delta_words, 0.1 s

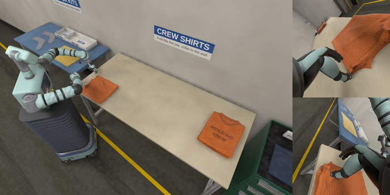R -735 1222 1206, 0 100 1, -39 -1 92, 50, tips 13 8 105, 18 70 106, 4 71 105. L -616 1228 1399, 0 100 0, -81 0 59, 50, tips 13 -8 104, 18 -70 105, 4 -71 105. Base. Camera 1317, -2 77 64, 100 3 0

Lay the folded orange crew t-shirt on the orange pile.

R right 10 up 3 near 8 tipnear 1 cw 6 open 1t500500500i500500500m500500500 L right 10 up 2 near 7 tipaway 0 open 1t500500500i500500500m500500500 B500500500
